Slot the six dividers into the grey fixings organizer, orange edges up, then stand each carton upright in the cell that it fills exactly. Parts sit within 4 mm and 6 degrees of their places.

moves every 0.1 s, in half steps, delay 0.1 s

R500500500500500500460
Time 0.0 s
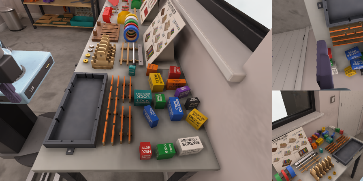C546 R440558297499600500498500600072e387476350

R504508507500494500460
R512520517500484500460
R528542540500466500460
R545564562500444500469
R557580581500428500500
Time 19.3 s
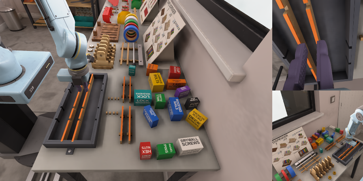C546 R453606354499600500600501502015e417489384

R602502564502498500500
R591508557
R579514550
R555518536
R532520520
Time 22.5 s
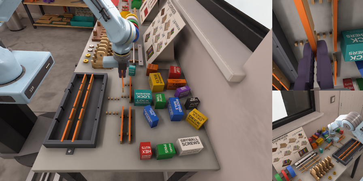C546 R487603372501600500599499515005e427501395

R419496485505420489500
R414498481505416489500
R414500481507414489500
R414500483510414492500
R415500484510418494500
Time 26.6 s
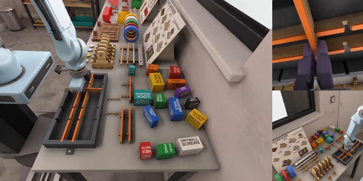C546 R445618363499600500498500600005e418490371

R498512500
R500510500500500500510
R500506502500500500509
hold
R500500500
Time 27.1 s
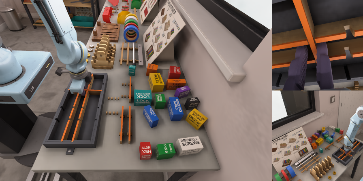C546 R444620363499600500498500600015e420492371

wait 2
R499482504
R501466506
R504460501500494500500
R513462487500484500500
R531460464500462500500
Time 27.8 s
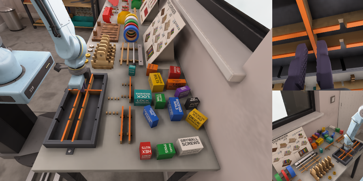C546 R445614364499600500496500600015e415488372

R551460440500438500500
R569474420500418500500
R575490409500406500500e520530425
R578500406500402500500
R578502408500404500500
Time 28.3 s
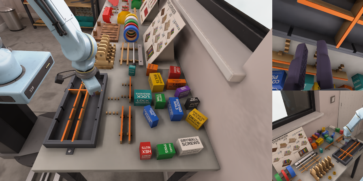C546 R460606347499600500438499579015e415489359

R578504408500406498500
R574510413500410498500
R555516435500432500500
R535522459500456500500
R517516481500478498500
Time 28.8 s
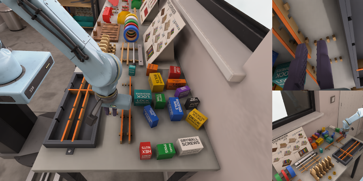C546 R480608324498600500400498508015e421503338

hold
R502500500
hold
hold
R508504502
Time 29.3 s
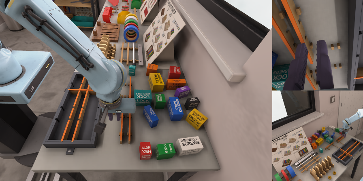C546 R482610322499600500400499498015e422506335

R518510502
R528522503
R533532502498498500500
R526536502
R512538501
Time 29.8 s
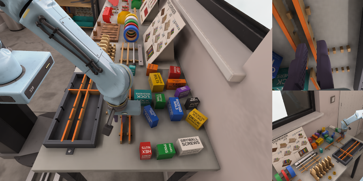C546 R488615322499600500400499497015e427511336

R502532499
R500522498500500500485
R500510500
hold
hold
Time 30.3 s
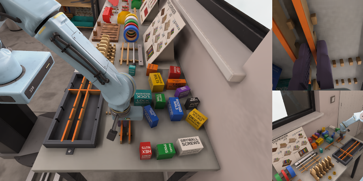C546 R489622322499600500400499497006e430516335

hold
R500494500
R500486500
R500462500
R498440500
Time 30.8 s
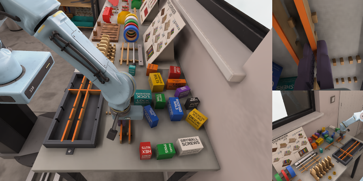C546 R489621322499600499400499497005e430515335

R494428501500504500500
R492426500501510502500
R475446502501526504500
R456470502502544507500
R436486503504564509500
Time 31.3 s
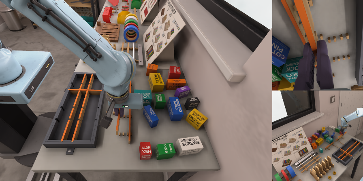C546 R487603322498600500400498507005e423505338

R419496503507580512500
R412500506509588513500
R417500505510588511500
R419500505510586509500
R417500505513586507500
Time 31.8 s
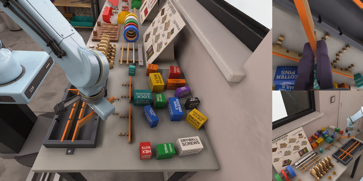C546 R466602323492599510432487572005e415495341

R425504505513576505500e465474500
R435510505512568503500
R456524504508548502500
R473540500504528501500
R490538500502512500500
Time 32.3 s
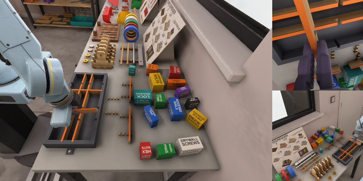C546 R447604324499597523492477597005e406490339

R496524501
R500510500
hold
hold
R500500500
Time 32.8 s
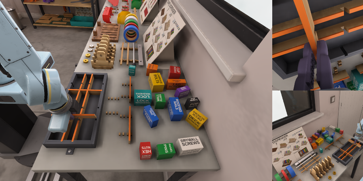C546 R446610324500597524497476597005e408492336

hold
R500504500
R498510500
R498512500
R500510500
R500508500
R498504500
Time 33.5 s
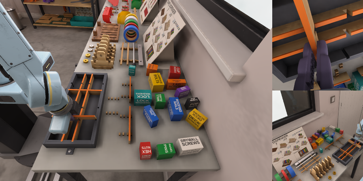C546 R445612324500597524497476597005e409494335

R498500501501500502500
R498500501
R498502500500500502500
R499502498496502501500
R500502498492500500500
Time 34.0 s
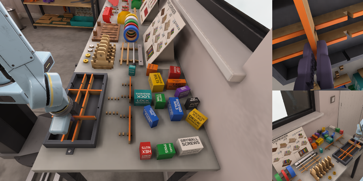C546 R445613324499597525498475597005e410494335

R502502499485500501500
R502504500482500500500
R501506502480500499500
R500506502480500499500
R499506504479500501500
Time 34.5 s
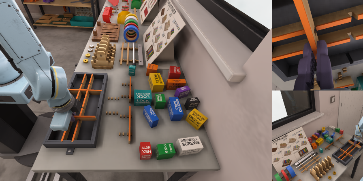C546 R445614324500599511498489599005e412492342

R500508502485500501500
R501510502
R500512500
R500512502
R498512500
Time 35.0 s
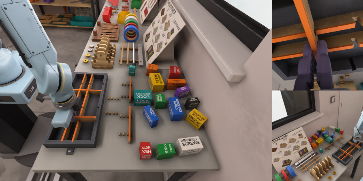C546 R445616325500600501498499600005e416493348

R498510500
R500510500
R500512500
R500512500500500500510
R500506502500500500509
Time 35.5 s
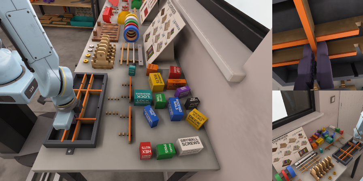C546 R445620325500600501498499600005e417495346

hold
hold
hold
hold
R501484502
R501466506
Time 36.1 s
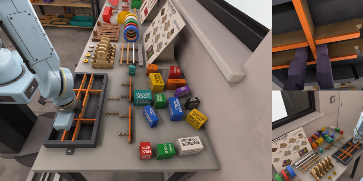C546 R445620325500600501498499600015e418495346

R505460505500506500500
R514462501500514500500
R541458500500538500500
R566456499500562500500
R587472498500582500500
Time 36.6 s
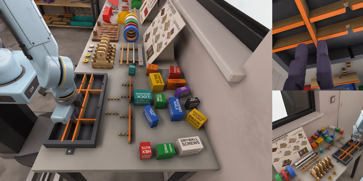C546 R449610326500600501513499599015e415490353

R599492497500596500500
R607500499500602502500
R607502499500602500500
R601506498500598500500
R589512497500588500500
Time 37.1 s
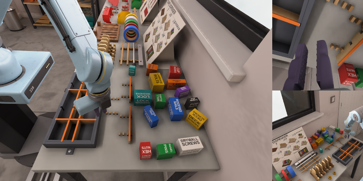C546 R476606326499600500585501552015e430502367

R568520500500564500500
R539522499500538498500
R515514497500518498500
R504504499
R500500500500500500500
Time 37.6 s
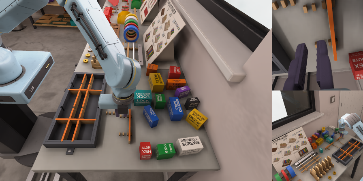C546 R492610326499600500600501502015e441516372

hold
R502500500
R510504500
R519512498
R527524498
R531532499
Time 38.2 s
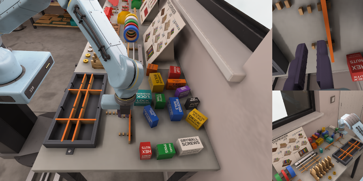C546 R494612326499600500600501502015e442518371

R523538499
R509536498
R502528500
R500518502500500500485
R500508500
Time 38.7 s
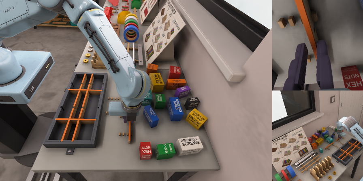C546 R499621326499600500600501502015e446526370

hold
hold
hold
R502492500
R502480500
